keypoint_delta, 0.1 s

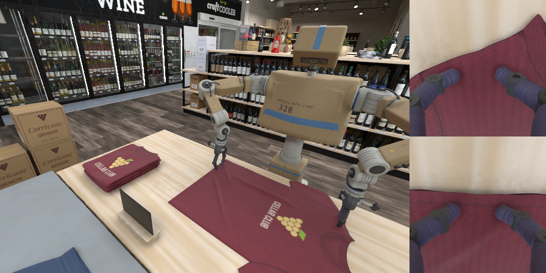R 105 648 950, 0 100 1, 62 0 79, 38, tips 0 -28 146, 0 27 146. L 590 648 573, 0 100 0, -62 0 -79, 38, tips 0 28 146, 0 -27 147. Base. Camera 1469, 1 44 90, 100 -3 0

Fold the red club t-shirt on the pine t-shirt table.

R500502501497500496502500503t500500500i500500500 L500502500498501497503501504t500501500i500500500 B500500500
